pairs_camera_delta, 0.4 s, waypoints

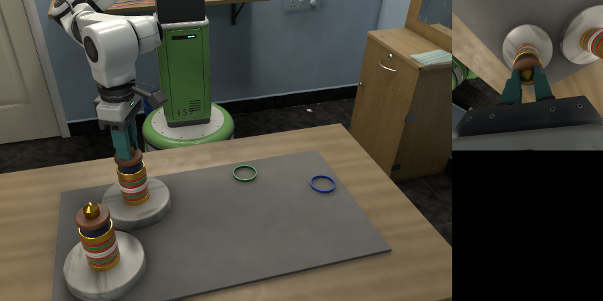R -203 -4 862, 0 81 59, -20 57 -79, 25. Base. Camera 669, -1 -81 -58

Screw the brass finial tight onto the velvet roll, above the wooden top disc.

position x=+0 y=+0 z=+0 rotation rx=+0.0 ry=+0.3 rz=+0.2 grip=+15 | base forward=+0 left=+0 turn_left=+0.0
